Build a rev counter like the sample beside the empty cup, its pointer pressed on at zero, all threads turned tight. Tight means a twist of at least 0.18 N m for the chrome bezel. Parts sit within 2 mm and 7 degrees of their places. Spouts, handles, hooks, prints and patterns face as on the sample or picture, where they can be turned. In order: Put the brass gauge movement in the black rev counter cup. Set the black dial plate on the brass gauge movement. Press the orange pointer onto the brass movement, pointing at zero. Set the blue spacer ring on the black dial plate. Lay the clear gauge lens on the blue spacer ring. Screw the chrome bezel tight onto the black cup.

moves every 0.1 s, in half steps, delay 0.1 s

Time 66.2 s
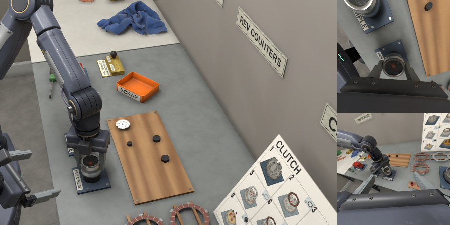C540 R435697433557548567565524428110e326652399 L452747486500600500596500474058e411646539

L498500502500606498500
L498500502500608498500
L498500502500606500500
L498500502500604500500
L498500502500604498500
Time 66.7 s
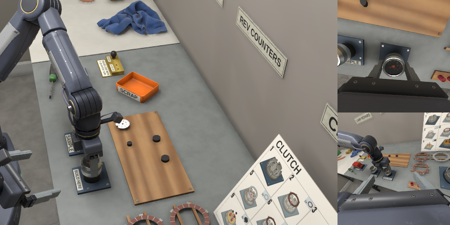C540 R435697433557548567565524428110e326652399 L452747486500600500530500405058e415652545

L498500502500606498500
L498500502500604500500e517530526
L498500502500606500500
L498500502500606498500
L498500502500606500500
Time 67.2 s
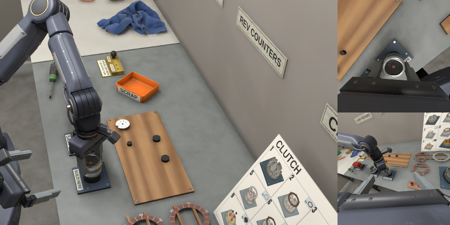C540 R435697433557548567565524428110e326651399 L452747486500600500437500422058e419659551

L498500502500608500500
L498500502500606500500
L498500502500606500500
L498500502500604498500e515534520
L498500502500604500500
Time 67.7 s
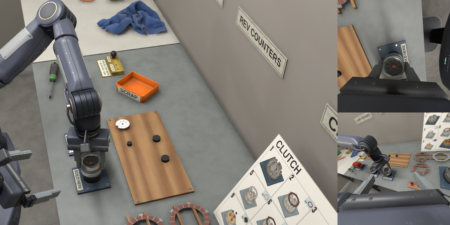C540 R435697433557548567565524428110e326651399 L452747486500600500401500511058e423666556

L498500502500608500500
L498498502500606498500
L498498502500608500500
L498498502500606500500e512534512
L498498502500604498500
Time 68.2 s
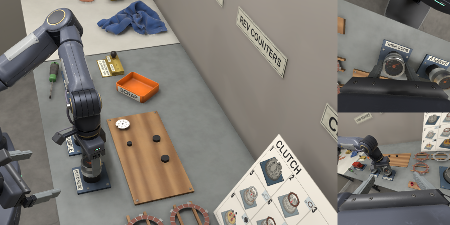C540 R435697433557548567565524428110e326651398 L452747486500600500456500590058e427675559

L498498502500604500500
L498498502500606500500
L498498502500606500500e508532510
L498498502500604500500
L498498502500604500500
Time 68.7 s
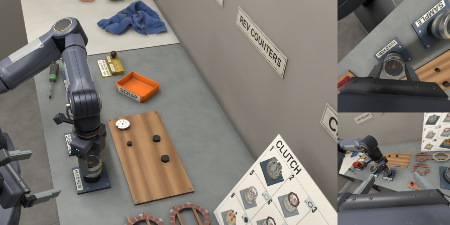C540 R435697433557548567565524428110e326651398 L452747486500600500551500586058e430683561

L498498502500600500500
L498498502500562500500e506520502
hold
L498498502500502500500
hold
